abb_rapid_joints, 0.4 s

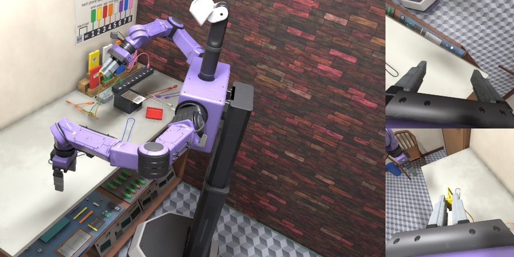R joints 105 48 98 125 70 63 12, 462 4 408, 44 63 -64, 82 -57 0, 15. L joints 148 76 24 108 -53 -93 51, 450 420 199, 0 0 -100, 0 100 0, 94. Torso joints 823. Base. Camera 31 1331 1215, 2 -80 -59, -97 -15 18
T_ROB_R: MoveAbsJ [104.8,48.4,97.5,124.5,69.6,62.8,11.9], vmax, fine, tool0;
T_ROB_R: g_MoveTo 15.0;
T_ROB_L: MoveAbsJ [147.9,75.7,23.8,107.7,-53.3,-92.9,51.2], vmax, fine, tool0;
T_ROB_L: g_MoveTo 94.0;
Set_torso [823.0];
Set_base [0.0,0.0,0.0];

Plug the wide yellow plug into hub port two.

T_ROB_R: g_MoveTo 0.0;
Set_base [0.2,0.0,0.0];
